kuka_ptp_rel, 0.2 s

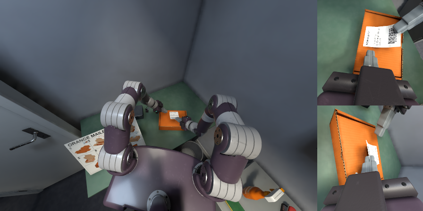R joints 0 38 55 94 -46 -60 -72, 444 -53 907, 55 62 -56, 64 12 76, 0. L joints 3 44 48 65 74 45 -147, 497 55 901, 13 -68 -72, -98 -18 0, 0. Torso joints 798. Base. Head 12 54. Camera 14 15 1664, 57 12 -81, 20 -98 0

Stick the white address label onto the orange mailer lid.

R: PTP_REL {A1 0.34, A2 2.49, A3 1.06, A4 -1.78, A5 0.37, A6 -1.21, A7 -1.49}
R: GRIP(0.0)
L: PTP_REL {A1 -1.16, A2 0.86, A3 -0.02, A4 -0.87, A5 0.93, A6 -0.44, A7 0.19}
